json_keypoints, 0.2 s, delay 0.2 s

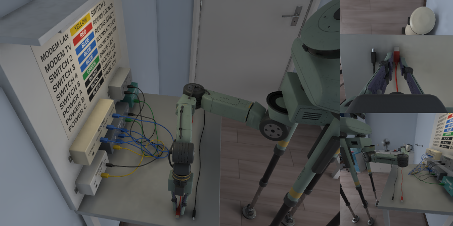R 570 307 23, 0 26 -97, 100 0 0, 16. Base. Camera 530 758 894, 12 -74 -67, -99 -16 0
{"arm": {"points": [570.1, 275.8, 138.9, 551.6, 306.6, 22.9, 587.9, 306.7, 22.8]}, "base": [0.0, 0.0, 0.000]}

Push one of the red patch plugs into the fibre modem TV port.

{"arm": {"points": [570.3, 276.0, 138.2, 560.1, 306.7, 22.2, 580.1, 306.8, 22.2]}, "base": [0.1, 0.0, 0.000]}
